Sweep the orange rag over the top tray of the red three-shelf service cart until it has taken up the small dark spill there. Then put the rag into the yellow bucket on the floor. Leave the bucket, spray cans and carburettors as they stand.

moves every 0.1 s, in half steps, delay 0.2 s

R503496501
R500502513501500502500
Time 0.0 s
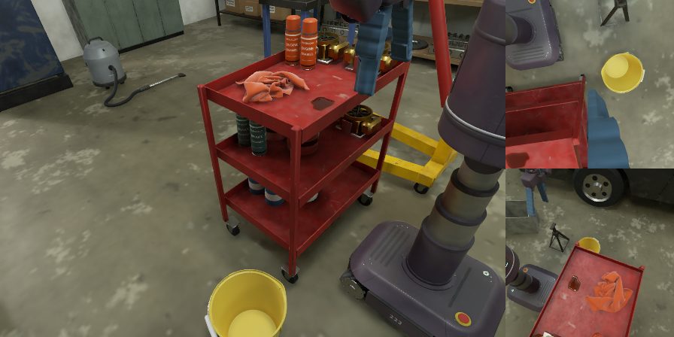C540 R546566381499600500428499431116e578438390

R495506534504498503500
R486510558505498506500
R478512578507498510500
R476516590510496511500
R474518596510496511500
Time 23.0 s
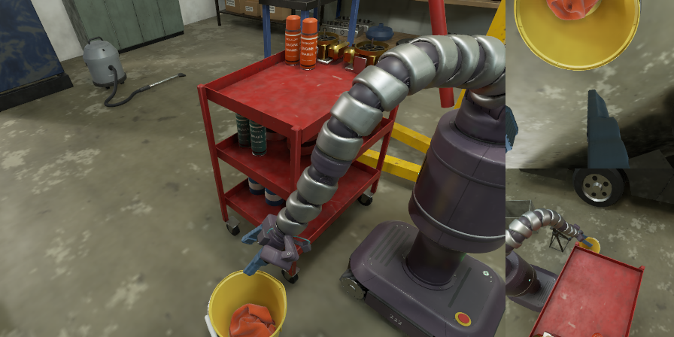C540 R480712383446584494511500401094e544591393

hold
hold
hold
hold
hold
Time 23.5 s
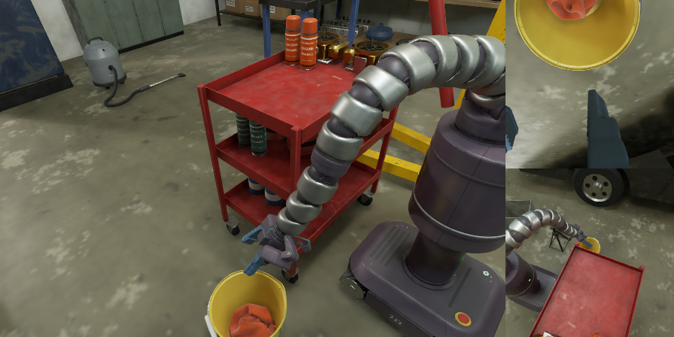C540 R480712383446584494511500401094e544591393

hold
hold
hold
hold
hold
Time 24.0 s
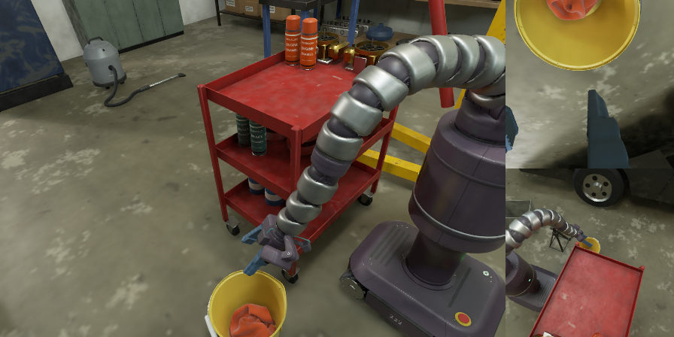C540 R480712383446584494511500401094e544591393

hold
hold
hold
hold
hold
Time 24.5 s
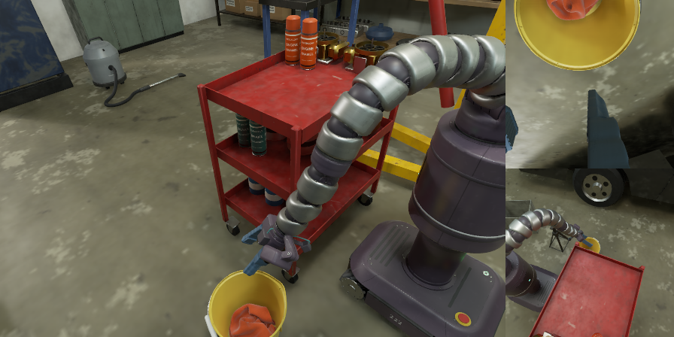C540 R480712383446584494511500401094e544591393

done
